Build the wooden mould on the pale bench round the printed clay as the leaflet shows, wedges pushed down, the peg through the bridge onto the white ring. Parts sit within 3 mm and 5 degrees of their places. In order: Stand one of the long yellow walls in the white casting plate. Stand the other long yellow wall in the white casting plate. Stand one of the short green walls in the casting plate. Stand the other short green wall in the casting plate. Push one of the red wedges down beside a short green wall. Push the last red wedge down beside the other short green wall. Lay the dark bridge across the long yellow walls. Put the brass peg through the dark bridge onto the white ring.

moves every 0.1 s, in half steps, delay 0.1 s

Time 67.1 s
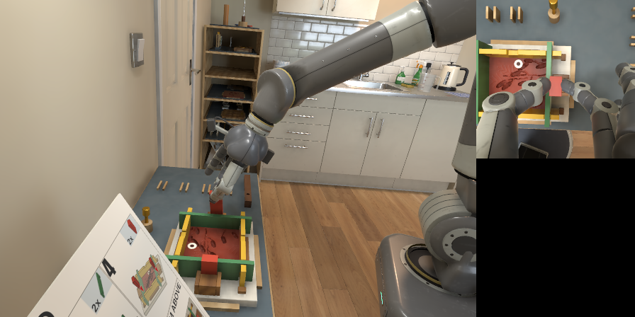C523 R494590407456590497501504600011t500481675i530595676m500516678r470608671e607483377

R499516498
R497508499501500502500
R497504499
R500506500499500507500
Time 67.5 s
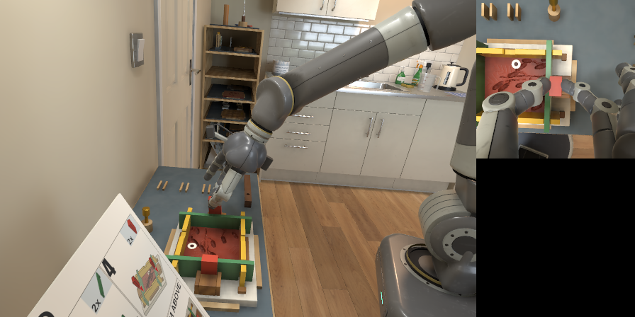C523 R494594407456590497501504600011t500481675i530595676m500516678r470608671e605484377

R504510500499500512500
R509516500499500513500
R508520499500500511500
R506520499501500508500
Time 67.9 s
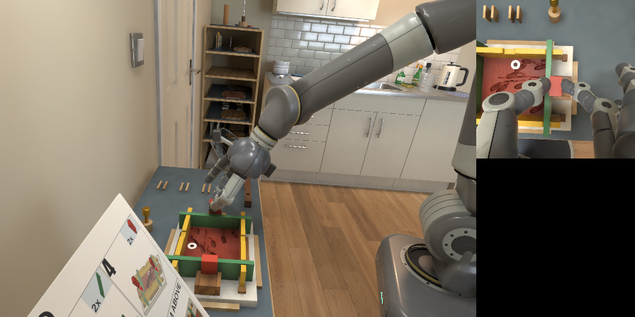C523 R495596407449586496501505600011t500481675i530595676m500516678r470608671e606483377

R504516500
R502508499
hold
hold
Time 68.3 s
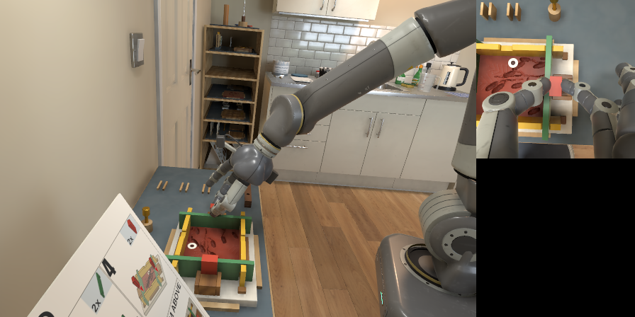C523 R495599406447585497500504600011t500481675i530595676m500516678r470608671e606483377

Rt500515494m500476490
Rt500505498m500492497
Rt500499500m500501500
Rt500498500m500502500
Rt500497500m500502500
Rt500496500m500503500
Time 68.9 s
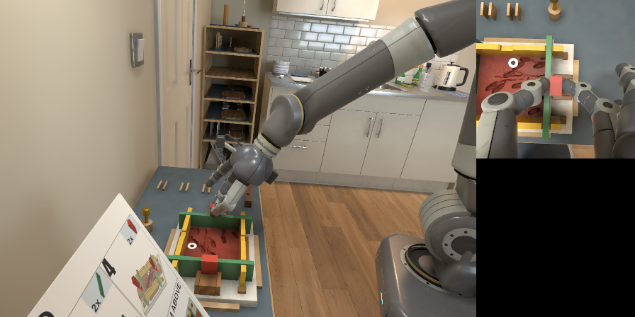C523 R495599406447585497500504600016t500480675i530595676m500518678r470608671e606483377

Rt500492500i500514492m500508499r500508494
Rt500494500i500519489r500507495
Ri500520488m500504500r500513490
Ri500517488
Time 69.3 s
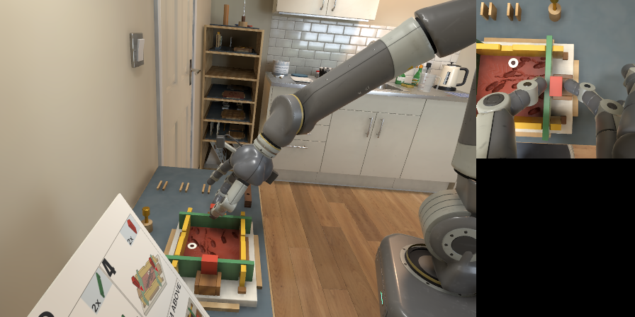C523 R495599406447585497500504600028t500473675i530606670m500525677r470611668e606483377

R500496500i500511491r500506495
R501478502499498498500i500507494r500505495
R503460507501494497500r500505496
R508462523502484495500
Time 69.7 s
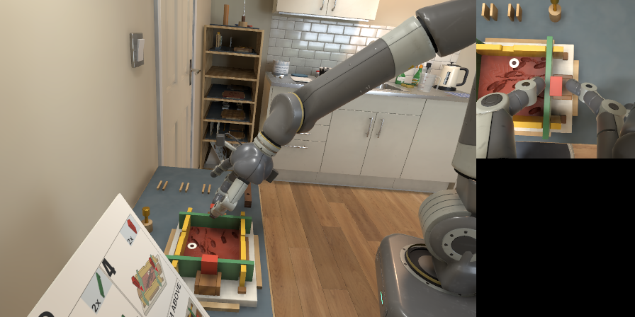C523 R495597406447585496500504600030t500472675i530623659m500526678r470620661e607483377

R510474537505472491500
R511486543506466489500
R513488543505466487500
R515492542506466489500
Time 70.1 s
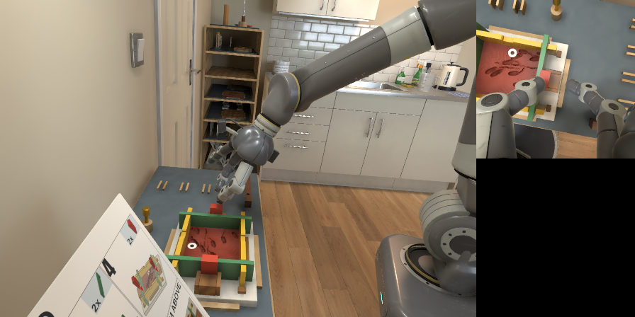C523 R498591413453588490482501598030t500472675i530624657m500526678r470625657e606484378

R514494544507466490500
R515496542505466491500
R515500542505466491500
R513504543505466496500
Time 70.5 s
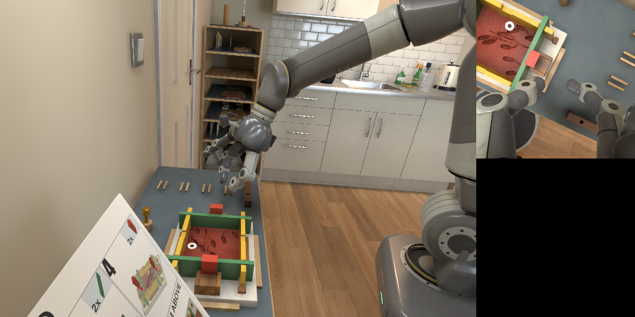C523 R501589422464592483457499590030t500472675i530624657m500526678r470625657e600485383

R513506543504466498500
R515508542504464498500
R515510542504464498500
R514510540501466502500
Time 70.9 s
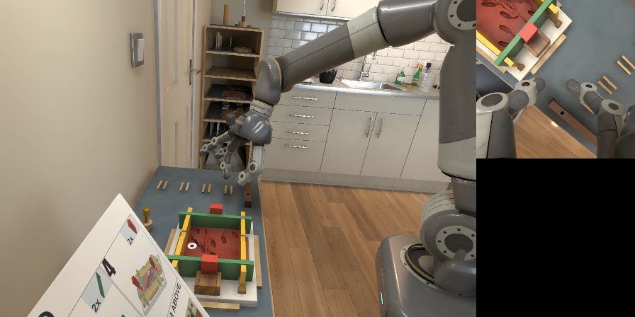C523 R504591431471593478434498575030t500472675i530624657m500526678r470625657e593487388

R515510542500466504500
R515510542498466505500
R515510542495466504500
R514510540495466504500
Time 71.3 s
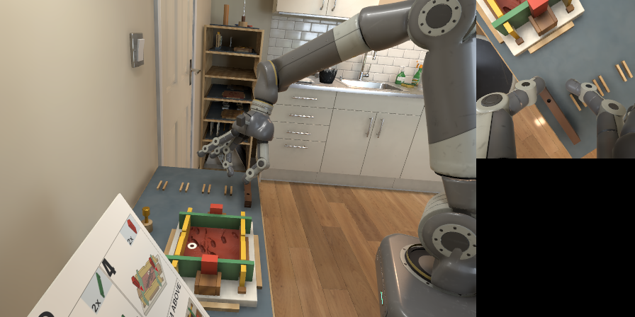C523 R508593440476592470416496555030t500472675i530624657m500526678r470625657e588489396

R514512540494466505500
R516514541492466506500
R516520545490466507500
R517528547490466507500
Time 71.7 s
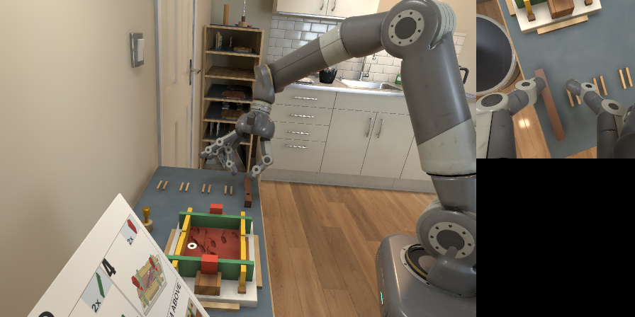C523 R511595449481590460405494531030t500472675i530624657m500526678r470625657e582495407

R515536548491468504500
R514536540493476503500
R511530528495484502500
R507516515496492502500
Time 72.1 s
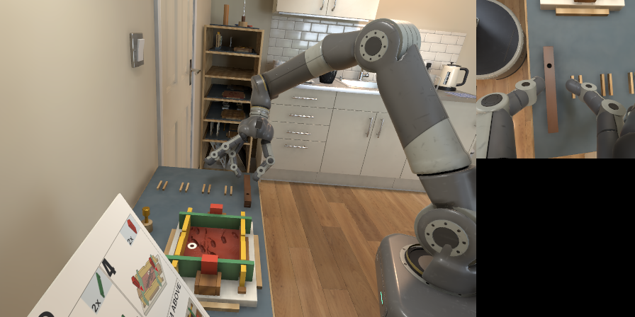C523 R515602459488586450401491509030t500472675i530624657m500526678r470625657e577503420

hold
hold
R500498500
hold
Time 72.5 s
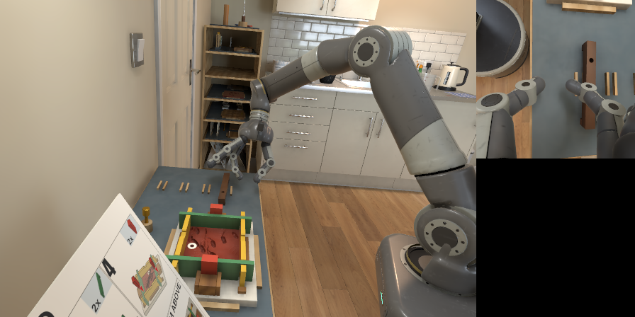C523 R516604461490585448401491505030t500472675i530624657m500526678r470625657e576506423

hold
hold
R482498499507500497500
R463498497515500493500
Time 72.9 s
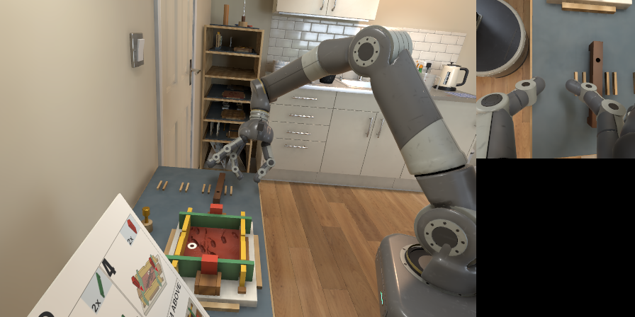C523 R516604461489585449401491505030t500472675i530624657m500526678r470625657e576506423

R442496493523502492500
R430496496528502489500
R428500497528502489500
R435508497525502493500
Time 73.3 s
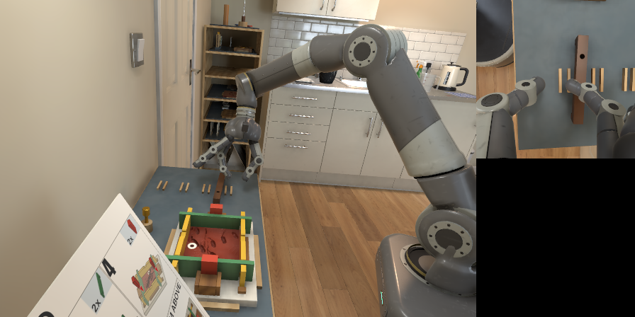C523 R504603461495592462400497505030t500472675i530624657m500526678r470625657e570506418

R462520498518500496500
R486532498508500499500
R498536501
R501530502
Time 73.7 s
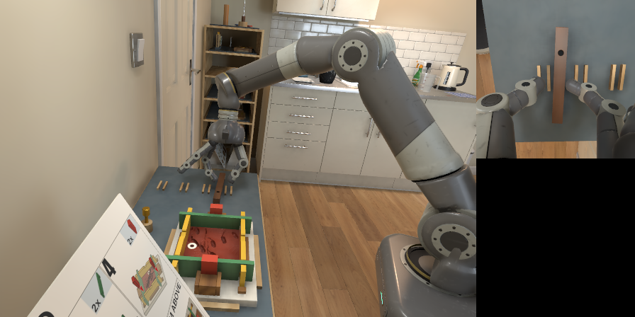C523 R495608460499597474400500506030t500472675i530624657m500526678r470625657e564508415

R500516500
hold
hold
R493500499
